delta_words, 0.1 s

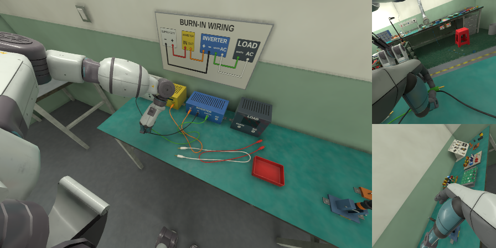R 591 321 -97, -2 19 98, 99 13 -1, 119, tips 21 -14 152, 30 130 154, 6 130 155. L -208 557 421, -21 97 8, 36 0 93, 0, tips 23 -45 132, 28 -70 135, 9 -55 80. Base. Head 26 51. Camera 624, 0 77 63, 100 0 0

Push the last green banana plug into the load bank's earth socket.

R down 1t500500500 L right 15 up 5 near 2 cw 3t505479489i504518489m500500500
